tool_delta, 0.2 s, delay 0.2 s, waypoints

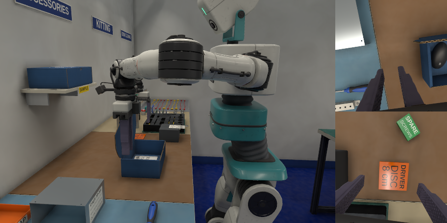R -170 341 1322, 0 100 -2, -99 0 17, 112. L -131 286 731, 0 100 1, 8 -1 100, 30. Base. Camera 449, 0 21 98, 100 -1 0

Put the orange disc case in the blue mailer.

R492506500500498495500 L499501500500500500500 B500500500
